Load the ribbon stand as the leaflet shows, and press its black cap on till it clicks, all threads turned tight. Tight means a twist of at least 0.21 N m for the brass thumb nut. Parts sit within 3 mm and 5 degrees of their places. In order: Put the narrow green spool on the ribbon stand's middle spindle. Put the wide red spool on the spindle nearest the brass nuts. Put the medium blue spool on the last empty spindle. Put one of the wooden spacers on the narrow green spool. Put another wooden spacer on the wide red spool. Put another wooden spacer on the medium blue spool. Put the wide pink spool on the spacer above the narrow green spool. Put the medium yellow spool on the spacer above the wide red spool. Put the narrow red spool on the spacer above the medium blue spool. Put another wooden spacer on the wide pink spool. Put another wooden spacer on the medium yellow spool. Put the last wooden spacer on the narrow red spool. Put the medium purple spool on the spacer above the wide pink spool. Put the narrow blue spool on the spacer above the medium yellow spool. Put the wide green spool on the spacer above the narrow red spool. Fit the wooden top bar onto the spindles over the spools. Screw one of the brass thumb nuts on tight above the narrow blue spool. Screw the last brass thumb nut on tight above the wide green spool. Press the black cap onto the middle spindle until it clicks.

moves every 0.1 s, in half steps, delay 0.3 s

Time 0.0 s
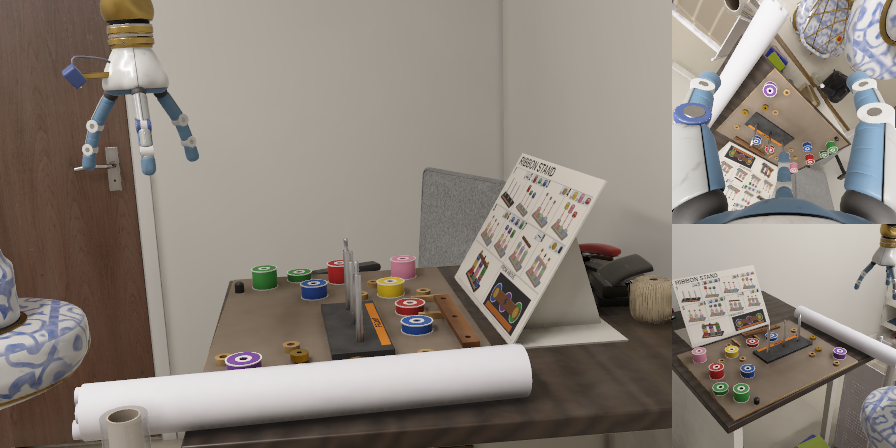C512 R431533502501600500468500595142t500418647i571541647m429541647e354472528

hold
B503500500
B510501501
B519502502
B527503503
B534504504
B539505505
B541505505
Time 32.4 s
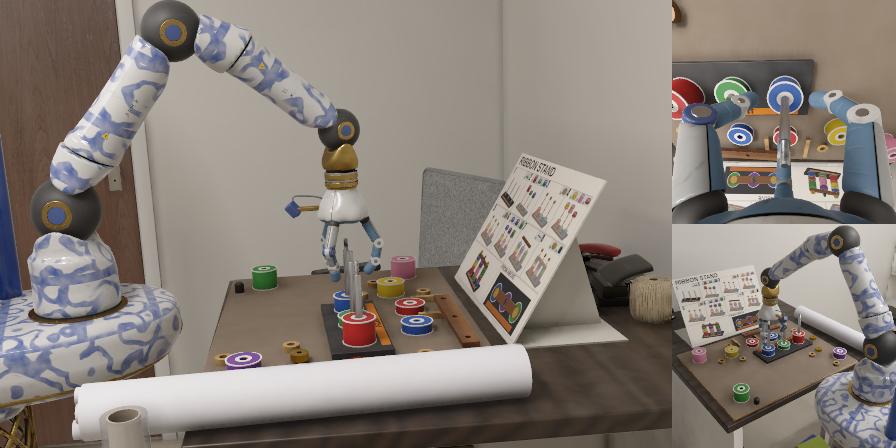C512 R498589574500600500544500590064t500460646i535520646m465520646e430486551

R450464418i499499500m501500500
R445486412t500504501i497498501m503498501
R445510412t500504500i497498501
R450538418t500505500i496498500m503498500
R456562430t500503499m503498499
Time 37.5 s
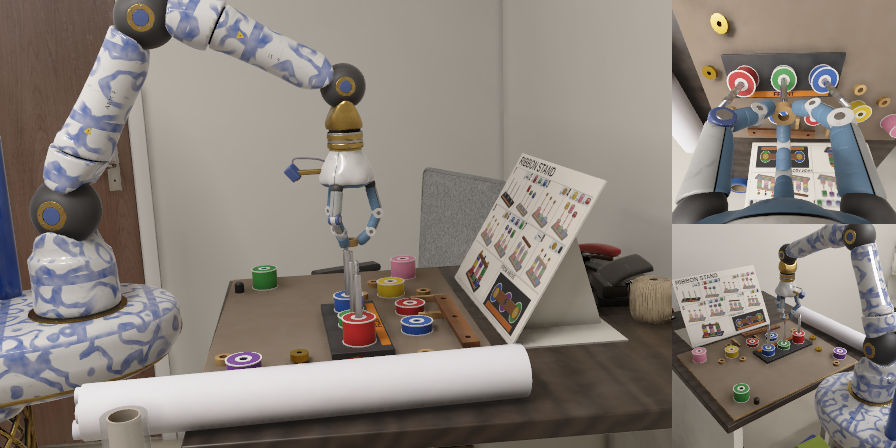C512 R501576554500600501544499590023t500480646i517510646m483509646e425483545

hold
R502508499500498500500
R502516499
R500526500
R500532500
R500528500
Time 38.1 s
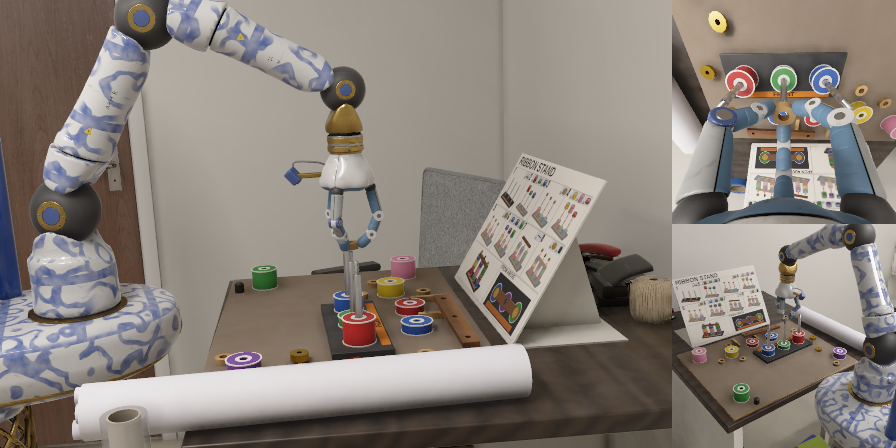C512 R501578554500600501543499590023t500480646i517510646m483509646e426483545

R500518500
R500508500
hold
hold
hold
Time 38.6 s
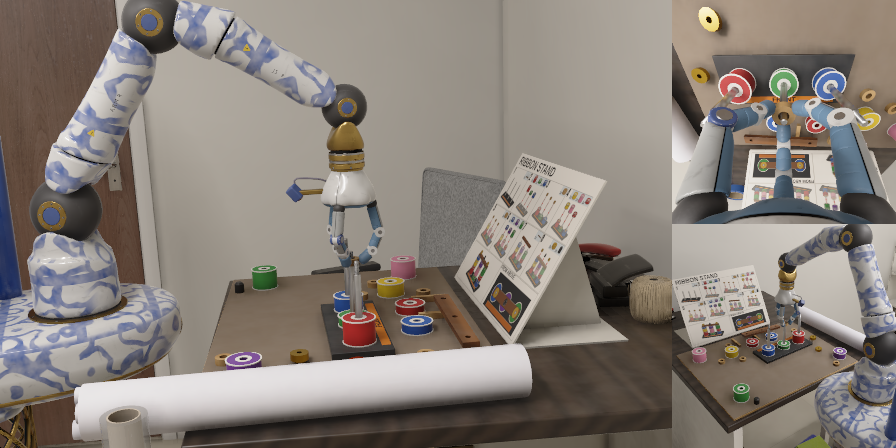C512 R501584554500600501543499590023t500480646i517510646m483509646e429484545

R500512500
R500526500
R500548500
R500566500
R500564500
R499552498
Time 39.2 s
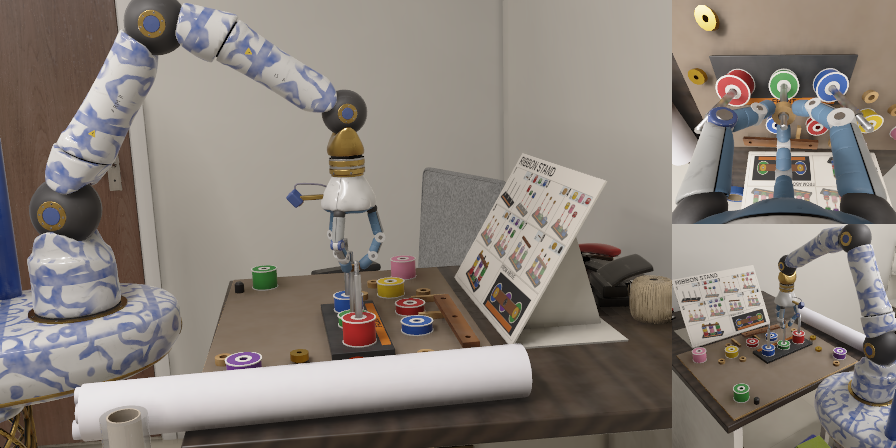C512 R501587554500600501543499590023t500480646i517510646m483509646e430485545

R499536498
R500522500t500505498i495496497m506498498
Rt500502499i498499499m502499499
Rt500499500i500501500m499500500
Rt500498500i501501500m499500500
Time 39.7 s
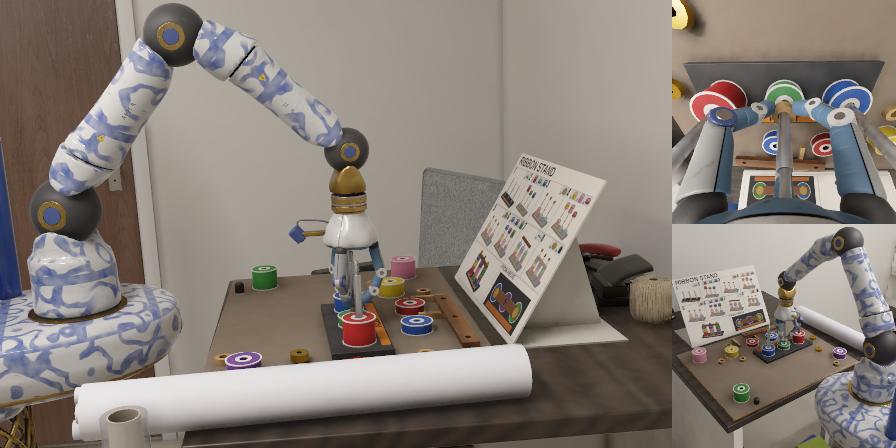C512 R501603554500600501543499590023t500480646i517509646m483509646e437490545

R500500500t500498500i502501500m498501500
Rt500498500i502501500m498501500
Rt500496500i504502500m496502500
Rt500496500i504502500m496502500
Rm497502500
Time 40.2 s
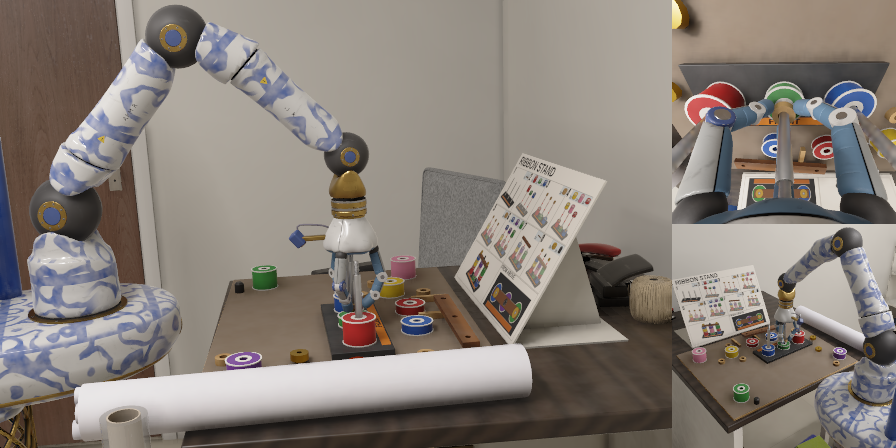C512 R501604554500600501543499590027t500478646i518511646m481510646e437490545

Ri502501500
R500496500t500499500
R500484500
R500468500m500501500
R500442500
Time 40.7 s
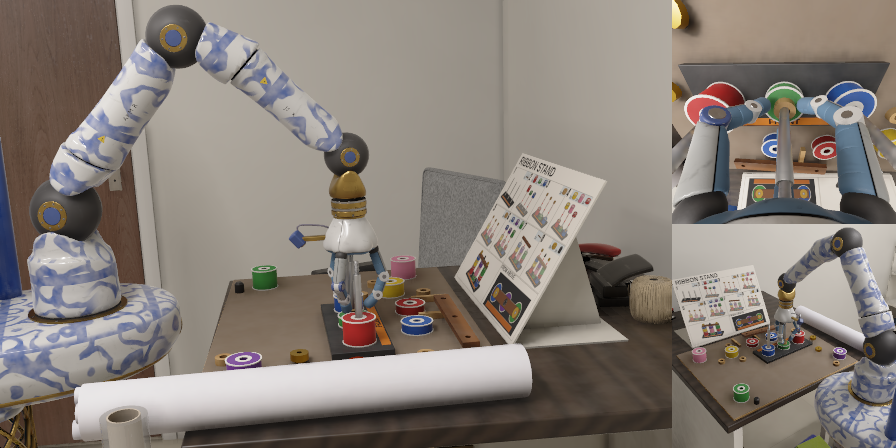C512 R501604554500600501543499590036t500474646i523513646m477513646e437490545

R503418498
R505406494
R508406487t500498500i502501500m498501500
R518414477
R527432465
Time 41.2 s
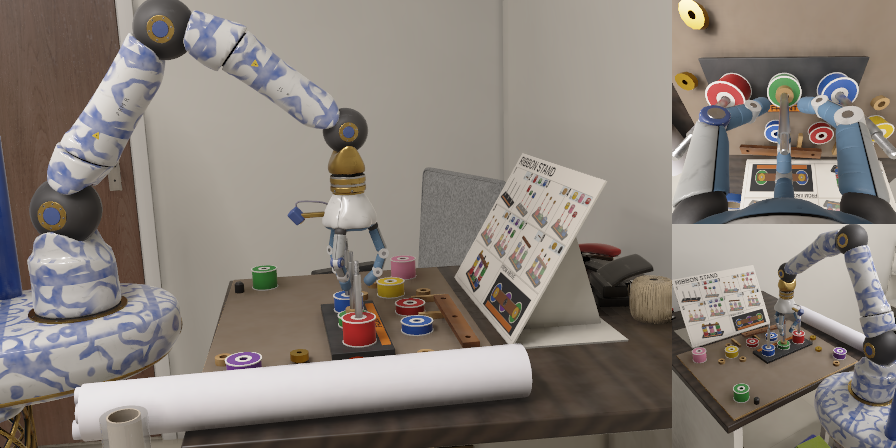C512 R501591554500600501543499590037t500473646i523513646m477513646e431486545

R537476453
R543520444
R546550441
R543566444
R541572445
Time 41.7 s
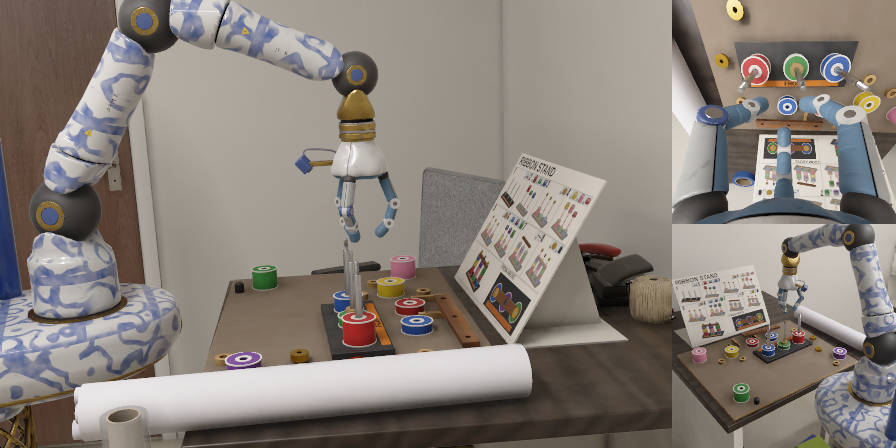C512 R509573545500600501543499590041t500471646i525514646m475514646e432487541

R541572445
R540572446
R538570447
R532562456
R525552467
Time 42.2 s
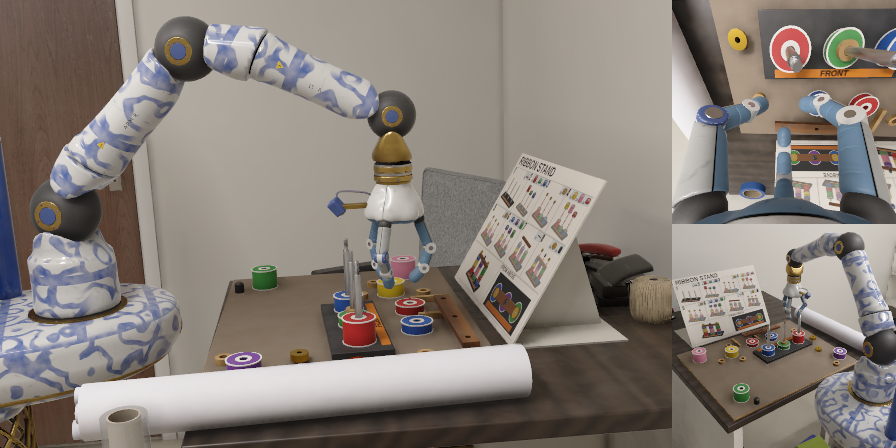C512 R519589530499600501543499590041t500471646i525514646m475514646e443497535

R516536478
R509522488
hold
R500502500
hold
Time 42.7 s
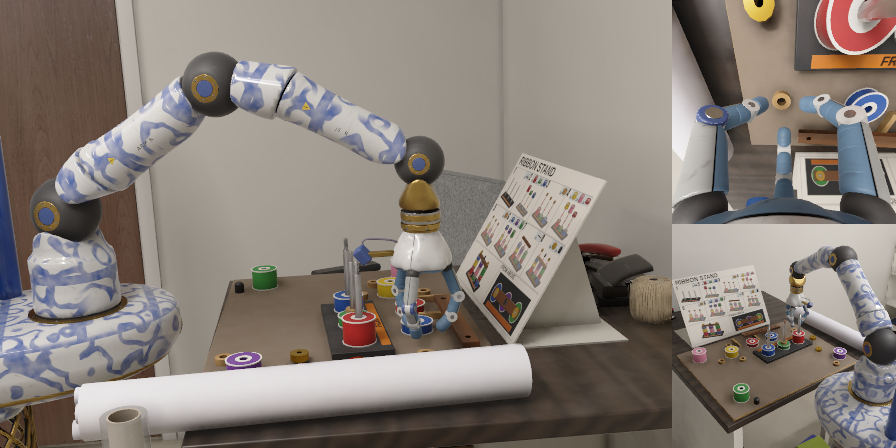C512 R527605520500600501543499590041t500471646i525514646m475514646e453510530

hold
hold
R500508500
R500518500500502500500
R500530500
R500534500t500502500i498499500m502499500
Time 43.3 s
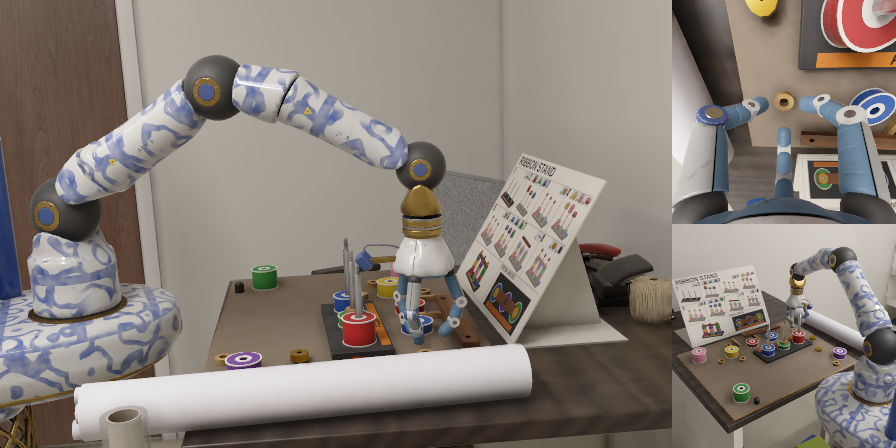C512 R528606519500600501543499590041t500471646i525514646m475514646e453511529

R500528500t500504500i496498500m504498500
R500520500
R500510500t500501500i498499500m502499500
Rt500504499i494497498m506496498
Rt500504499i493496498m506496498
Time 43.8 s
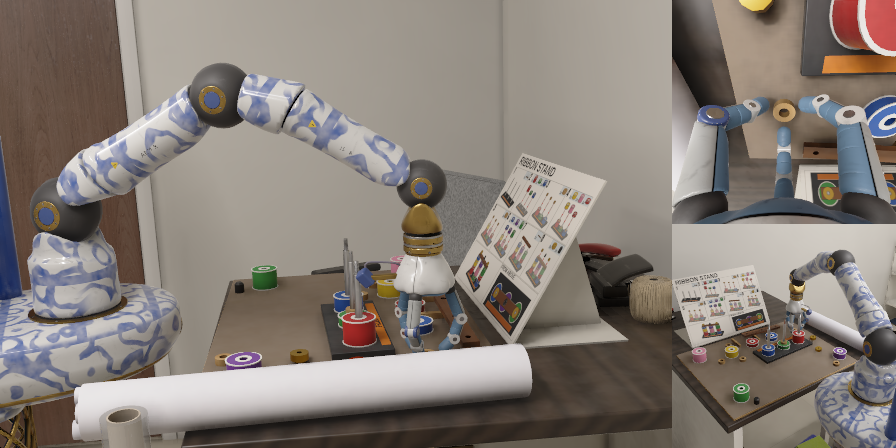C512 R528614519500600501544499590036t500474646i523513646m477513646e455514529

Rt500506498i492495497m508495497
Rt500505499i494496498m506496498
Rt500505499i495497498m506497498
R500496500
R498484501i494497498
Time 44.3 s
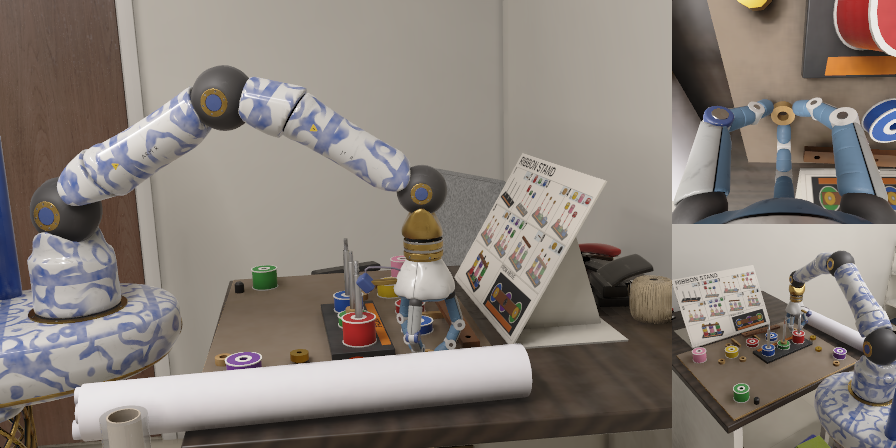C512 R528615519500600501544499590024t500478645i517509645m483510645e456515529

R498466501
R495440504
R491416504
R482406509
R473406515
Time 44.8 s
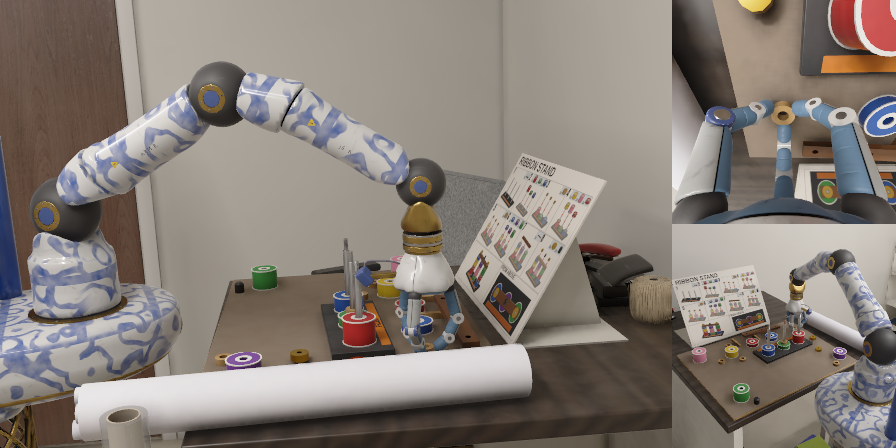C512 R527609519500600501544499590023t500479646i517509645m484510645e453510530

R462410523
R449418528
R438432533
R431446538
R434466536
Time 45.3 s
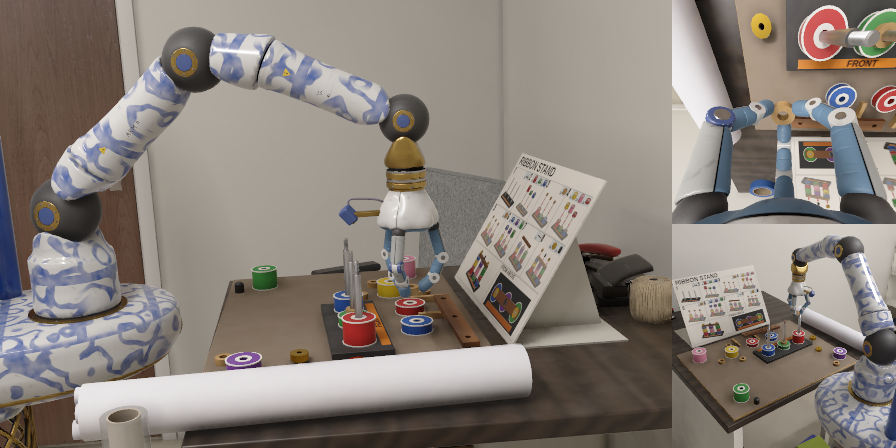C512 R520584524501600501544499590023t500479646i517509645m484510645e440495533

R446484528
R467502517
R486514508
hold
hold
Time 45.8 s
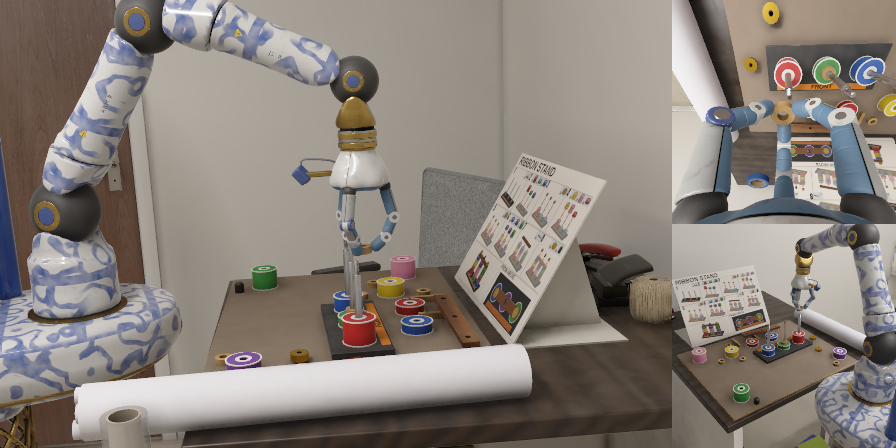C512 R505573532501600501544499590023t500479646i517509645m484510645e427484538

R498500501t500505498i494498497m504496498
R500500500500498500500
R500500500
hold
hold
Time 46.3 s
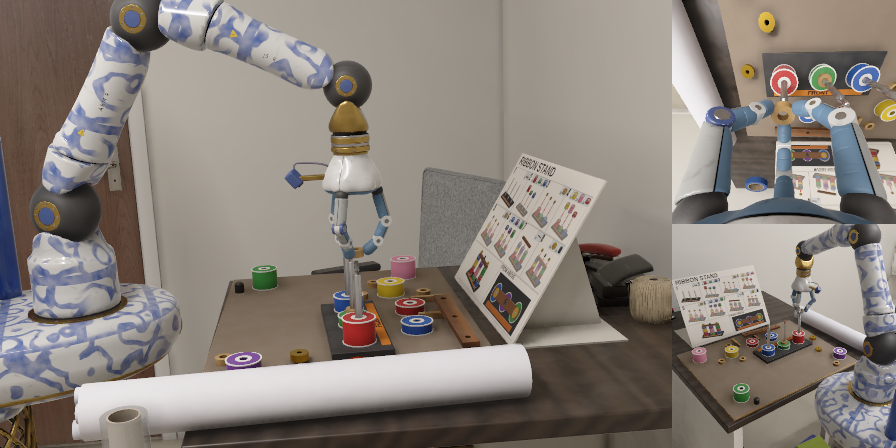C512 R503575533500600501544499590023t500479646i516509645m484510645e426484538

R501508502498500501500
R502518503496500501500
R502530503
R501538502i496497498m506498498
R500532497
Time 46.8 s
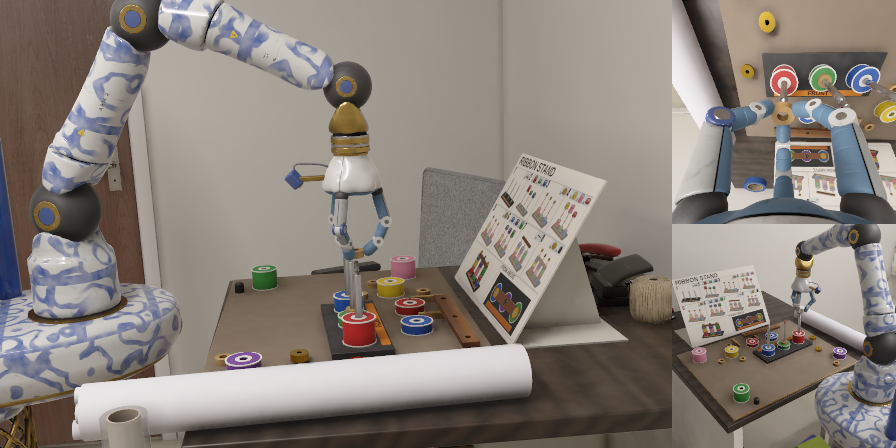C512 R503577533500600500543500590023t500479646i516510645m483509645e427484539

R499520498
R500510500
R500502500
hold
hold
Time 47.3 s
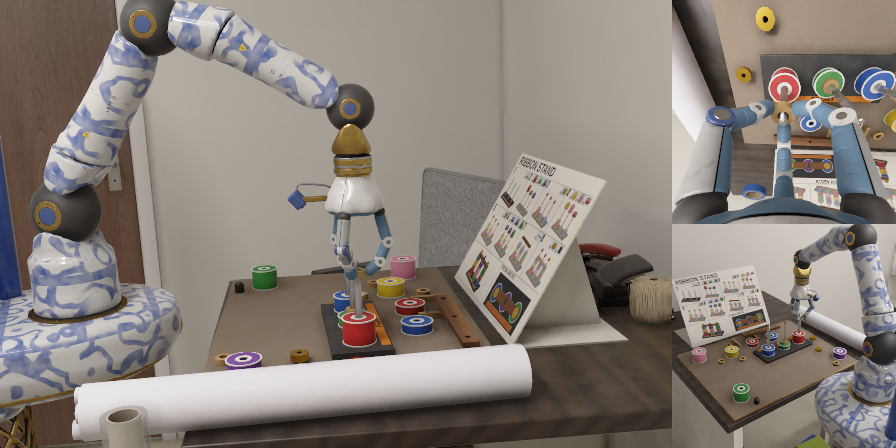C512 R503584533500600499543501590023t500479646i516510645m483510645e430486538

hold
R500510500
R500522500
R500540500
R500554500
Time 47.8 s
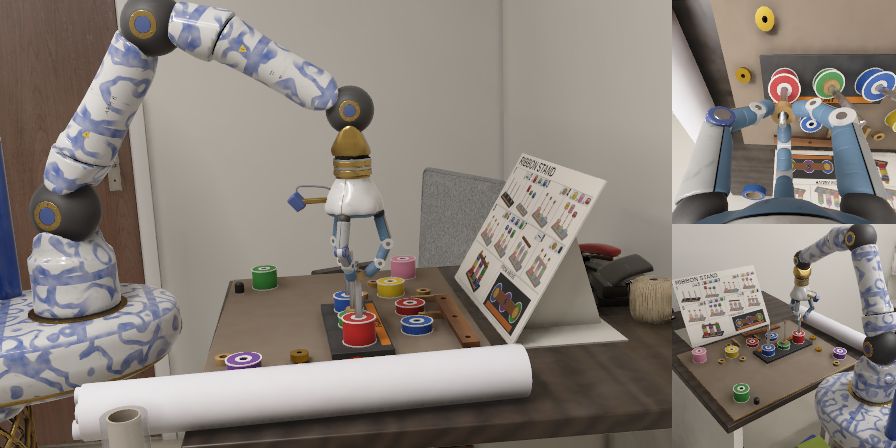C512 R503585533500600499543501590023t500479646i516510645m484510645e430486538

R500554500
R500542500m505496497
R500528500
R500518500t500503499i496498499m504497498
R500508500t500501500i499499500m501499500
